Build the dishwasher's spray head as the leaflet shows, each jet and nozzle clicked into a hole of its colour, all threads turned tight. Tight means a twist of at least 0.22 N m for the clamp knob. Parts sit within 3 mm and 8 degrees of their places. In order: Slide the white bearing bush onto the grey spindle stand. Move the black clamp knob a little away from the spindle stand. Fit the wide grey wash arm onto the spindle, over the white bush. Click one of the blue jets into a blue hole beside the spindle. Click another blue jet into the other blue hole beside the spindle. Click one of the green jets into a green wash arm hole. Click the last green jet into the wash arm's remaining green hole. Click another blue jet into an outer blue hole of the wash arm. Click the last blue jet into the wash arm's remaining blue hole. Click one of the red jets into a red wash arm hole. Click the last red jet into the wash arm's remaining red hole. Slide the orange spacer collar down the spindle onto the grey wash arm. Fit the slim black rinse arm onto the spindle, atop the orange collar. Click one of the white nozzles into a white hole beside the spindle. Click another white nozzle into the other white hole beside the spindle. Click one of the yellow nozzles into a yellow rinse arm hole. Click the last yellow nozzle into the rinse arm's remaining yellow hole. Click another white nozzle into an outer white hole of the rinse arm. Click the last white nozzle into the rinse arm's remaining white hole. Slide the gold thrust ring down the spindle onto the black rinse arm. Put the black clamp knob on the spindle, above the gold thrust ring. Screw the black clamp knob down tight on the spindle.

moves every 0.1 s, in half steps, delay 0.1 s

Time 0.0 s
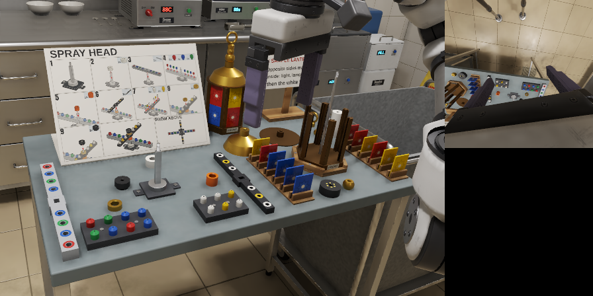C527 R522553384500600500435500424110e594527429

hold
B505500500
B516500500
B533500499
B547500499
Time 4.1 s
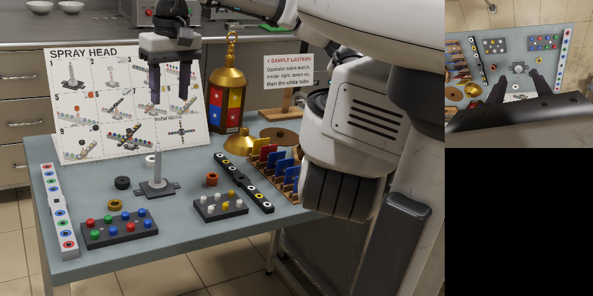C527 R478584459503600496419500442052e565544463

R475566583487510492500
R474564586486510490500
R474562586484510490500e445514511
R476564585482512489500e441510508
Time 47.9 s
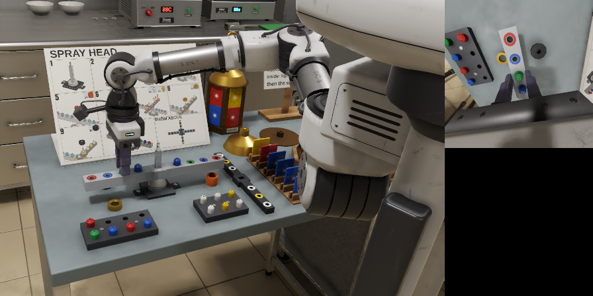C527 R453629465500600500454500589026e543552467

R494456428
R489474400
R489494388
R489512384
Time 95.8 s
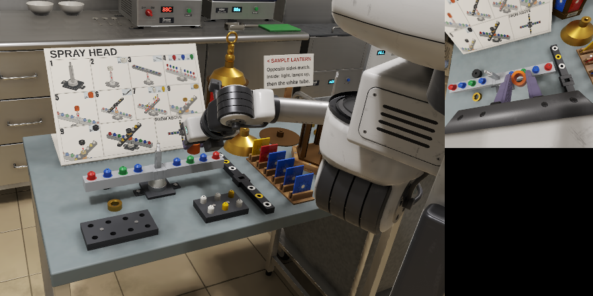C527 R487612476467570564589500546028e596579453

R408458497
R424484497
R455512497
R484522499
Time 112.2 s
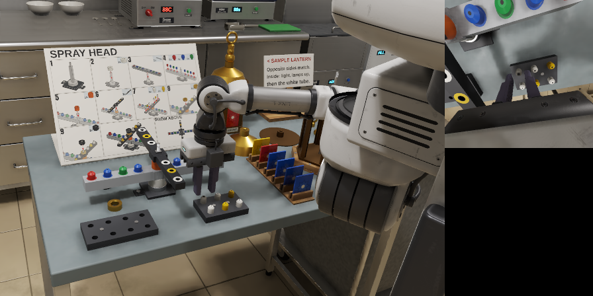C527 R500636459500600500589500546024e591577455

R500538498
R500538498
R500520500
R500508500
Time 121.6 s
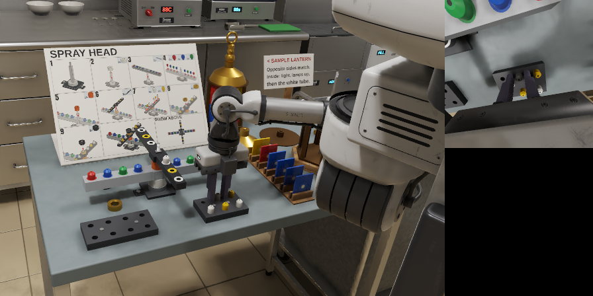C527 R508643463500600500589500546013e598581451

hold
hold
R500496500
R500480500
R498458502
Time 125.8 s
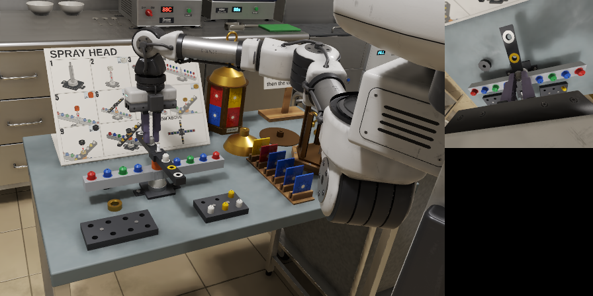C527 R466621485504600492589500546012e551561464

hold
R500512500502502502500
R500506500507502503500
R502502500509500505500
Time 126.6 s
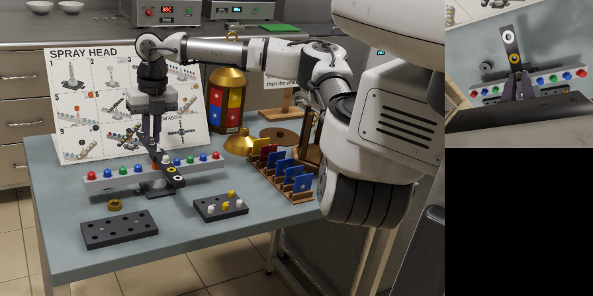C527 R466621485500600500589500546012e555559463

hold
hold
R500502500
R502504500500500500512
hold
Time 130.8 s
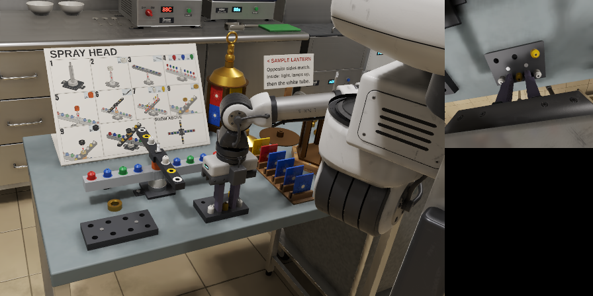C527 R513643454500600500588500547024e602568449

hold
hold
hold
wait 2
R500498500
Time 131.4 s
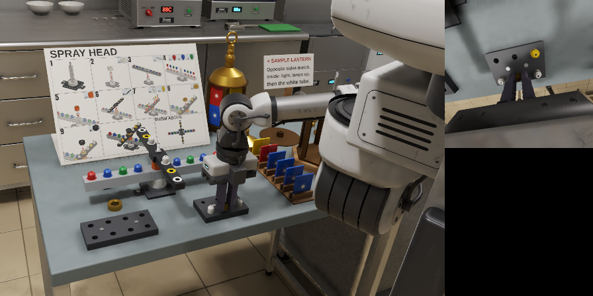C527 R513643454500600500588500547012e602568449

R500482500
R500460500
R492432501504500501500
R480414501509500505500
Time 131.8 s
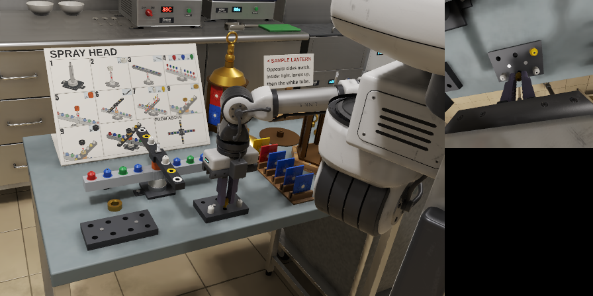C527 R512635454499600501588500547012e603563448

R458408503513500508500
R438414502516500510500
R419428501518500509500
R407444501518500509500e423470535
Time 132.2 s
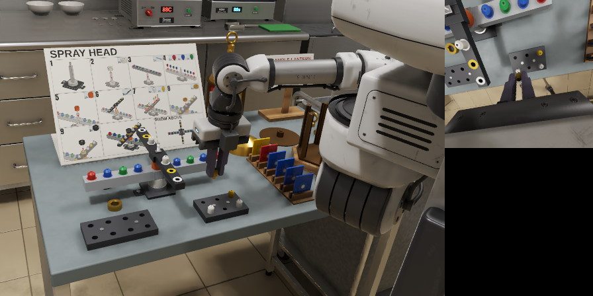C527 R500617455493599512588500547012e595554451

R405468502515500508500
R411490501513500506500
R439514500509500505500
R471526499
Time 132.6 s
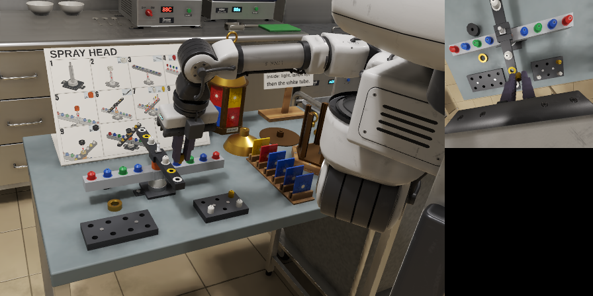C527 R484614455490597521588499547012e582551457

R494522501
R500510500
hold
hold
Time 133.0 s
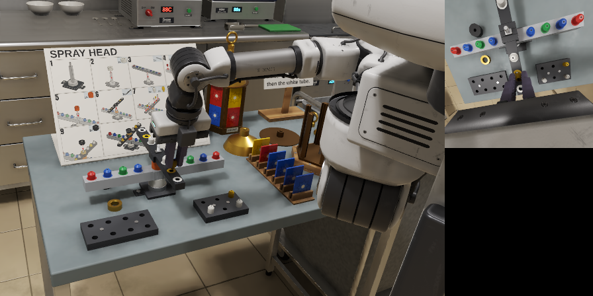C527 R482617455489597521588500547012e578552458

R498504500
R496506499
R494510499
R498510498
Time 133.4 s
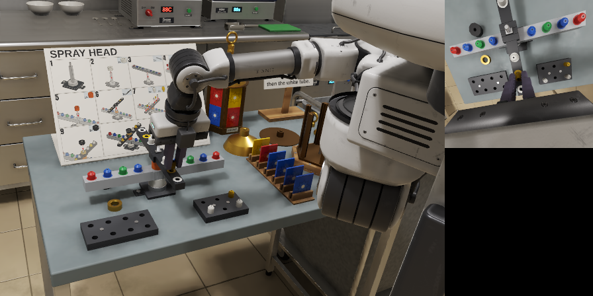C527 R482618454489597521588500547012e578553458

R502508498
R503506495
R502504498498500498500
R501504496493500495500
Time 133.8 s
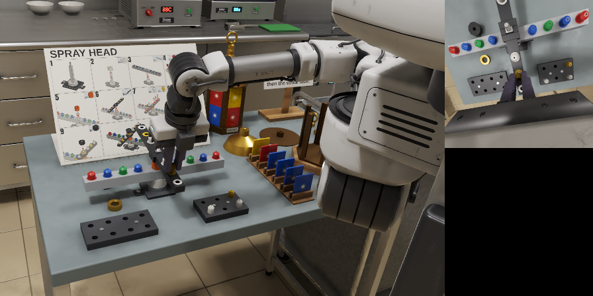C527 R482619454489597521588500547012e577553459

R502504498487500492500
R502506498482500491500
R500506498483500493500
R500508498487500494500
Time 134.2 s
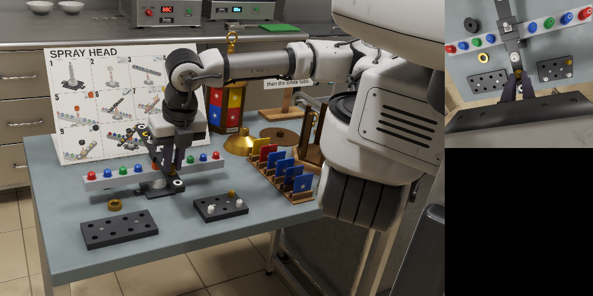C527 R482620454493599512588500547012e576555460

R500506498491500495500
hold
R502504498
hold
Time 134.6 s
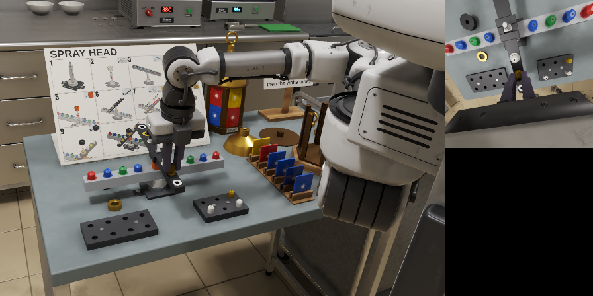C527 R482620455495599509588500547012e575555460

R502506498
R502512498500498500500
R502518498
R501522496502500500500
R501526496502500500500
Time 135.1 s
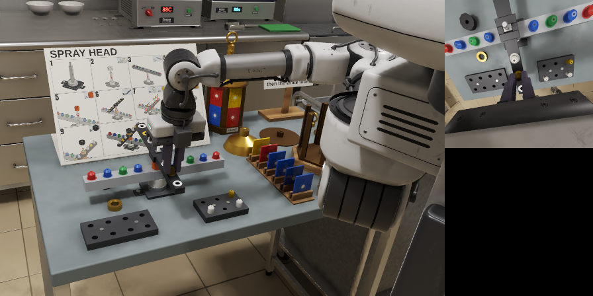C527 R481622455494599511588500547012e575556460

R502522498
hold
R502504498493500497500
R502496498491500493500
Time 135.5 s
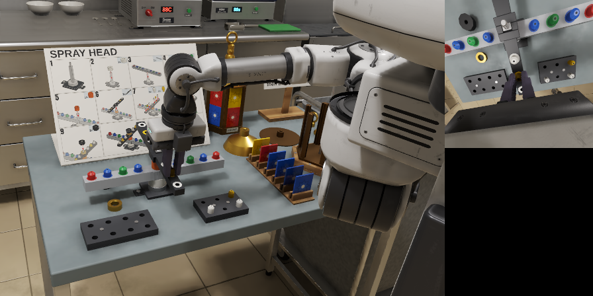C527 R481623455494599511588500547012e575556460

R502492500487500492500
R500488500487500492500
R500488498489500494500
R500490498491500495500
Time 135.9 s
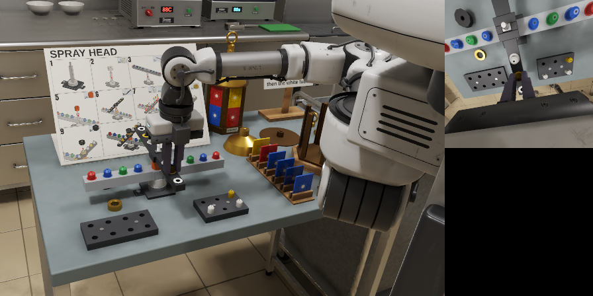C527 R482621455499600503588500547012e574556460

R500494500
hold
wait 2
R500502498
R500506500500500500512
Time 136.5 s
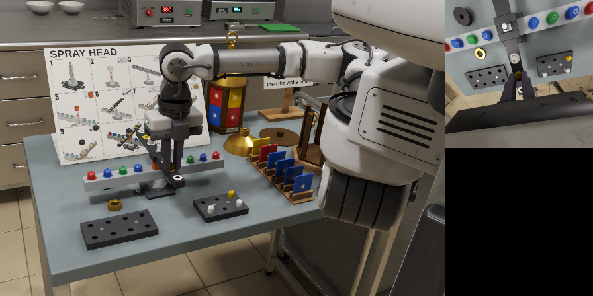C527 R481620455500600500588500547012e572556461

hold
hold
hold
R500496500
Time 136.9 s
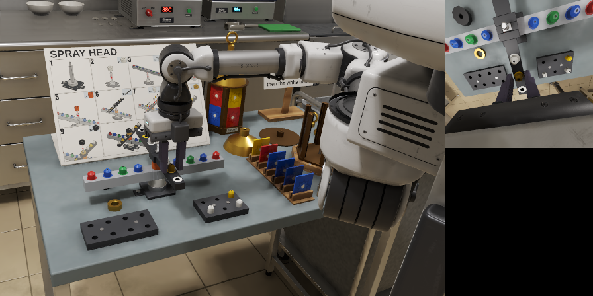C527 R481621455500600500588500547024e572557461

R500482500
R504464501
R524446508
R545438517
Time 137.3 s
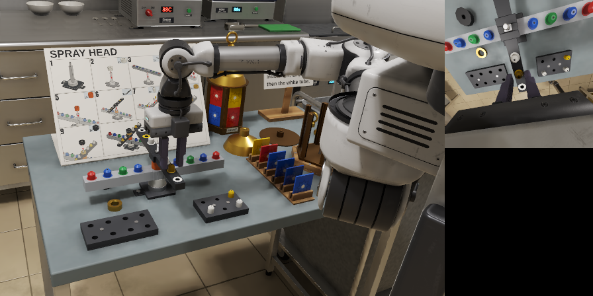C527 R482617455500600500588500547024e573555460

R571458527
R588488532
R595520533500502500500
R589540534
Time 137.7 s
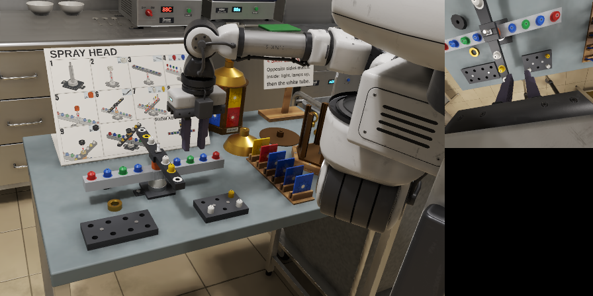C527 R497609460500600500588500547024e591553453

R580560529e570542470
R567574525
R550586520500502498500
R535588514
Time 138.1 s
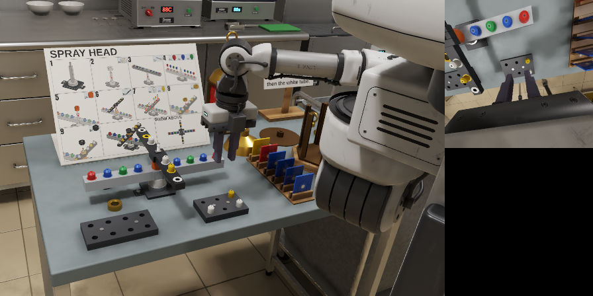C527 R511620466499600500589500546024e601559449

R517574507
R507552503
R502526502
R500510500
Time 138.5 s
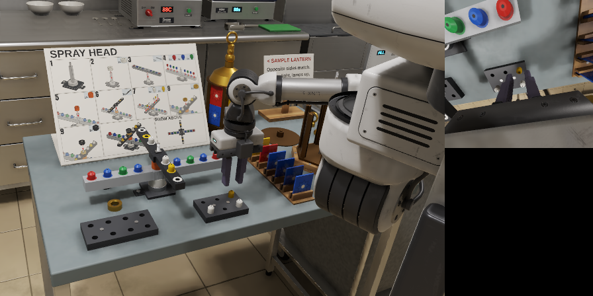C527 R516636468500600500589500545024e604567448

hold
hold
R500520498
R501538496
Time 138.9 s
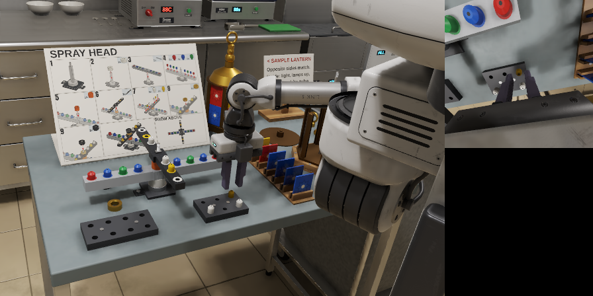C527 R516636468500600500589500545024e604567448

R501536496
R500520500
R500508500
hold
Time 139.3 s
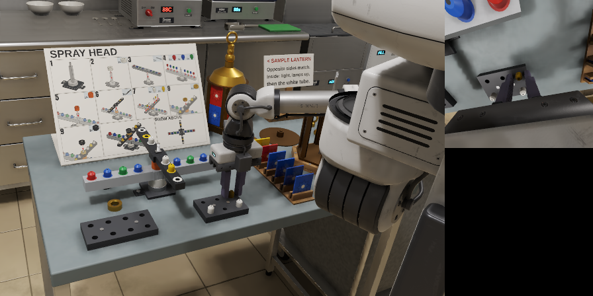C527 R516643467501600500589500545024e604570448

R500500500
R500500500500500500475
hold
hold
hold
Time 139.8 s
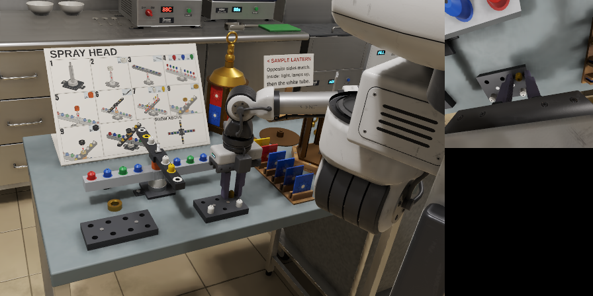C527 R516643467501600500589500545013e604570448

hold
hold
R500496500
R500480500
R496458503
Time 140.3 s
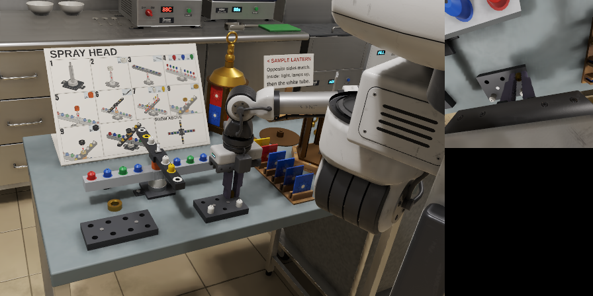C527 R516643467500600500589500545012e604570448

R479434510496500499500
R461422519493500497500
R434428531491500495500e430474540
R418444540489500496500
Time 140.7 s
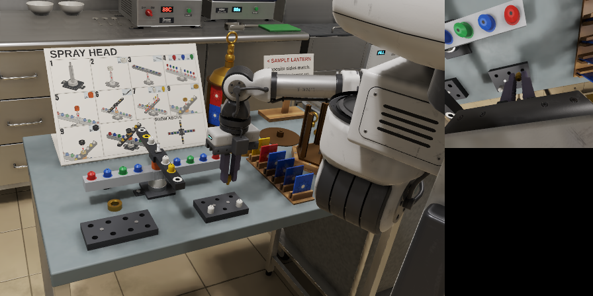C527 R511629470502600497589500545012e596563452

R406458544487498494500
R404464547487500494500
R404468547489500494500
R402470547489500494500
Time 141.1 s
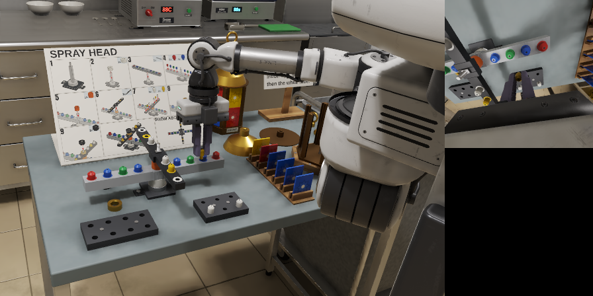C527 R492620479506599488589500545012e573560461

R402474547489500496500
R402478547491500495500
R406484546493500495500
R414492543495500497500
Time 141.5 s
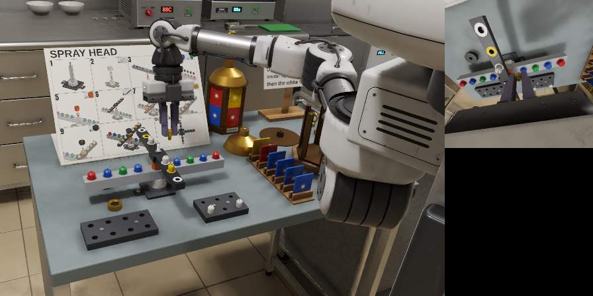C527 R475615487509598481589500545012e553560463

R442508530
R470520517
R493518507
hold
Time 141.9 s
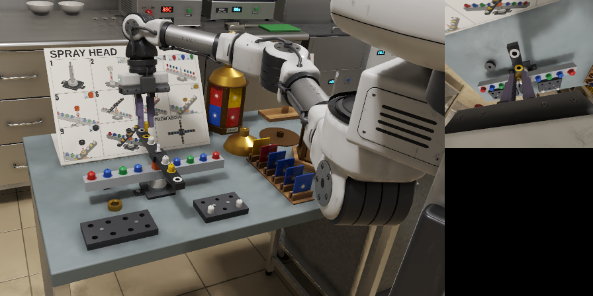C527 R461616493511597478589500545012e535562462

R500502502500500500500
hold
hold
R504506499
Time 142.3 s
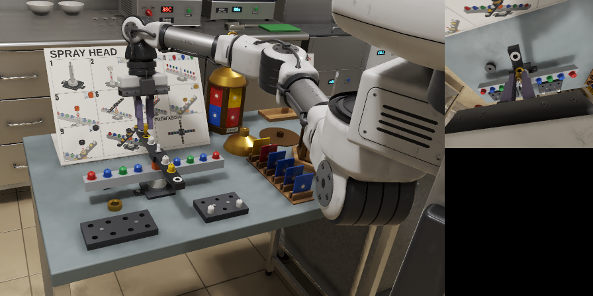C527 R461616493511597478589500545012e535562462

R504512501
R504514501
R500512502
R498508502
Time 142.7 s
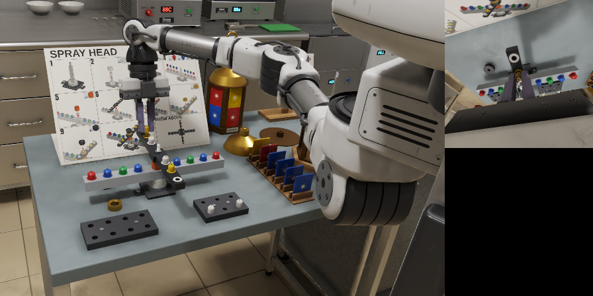C527 R462618494511597478589500545012e535563462

R498506502
R498504502502500502500
R498504502507500505500
R498504502513500506500
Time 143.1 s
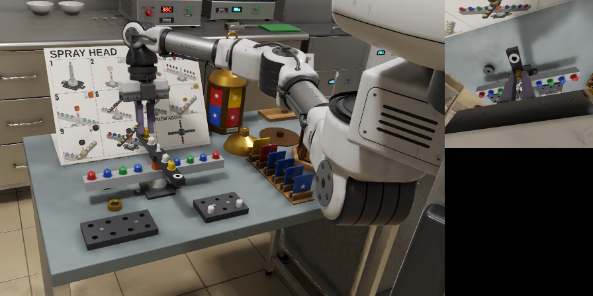C527 R462620494511597479589500545012e535563462

R500504502517500507500
R500506500515500508500
R500506500513500508500
R500506500
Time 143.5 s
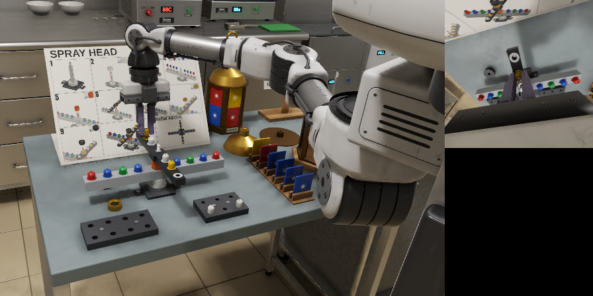C527 R462620494507599488589500546012e541562463

R500504500
hold
hold
R500510502
R500518502498500498500
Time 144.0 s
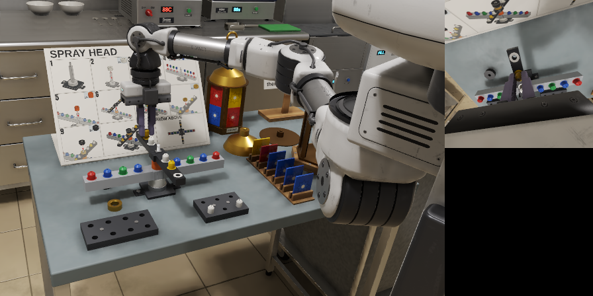C527 R462620494505599491589500546012e543561463

R500524502
R498526502498500498500
R498524502
R498518502
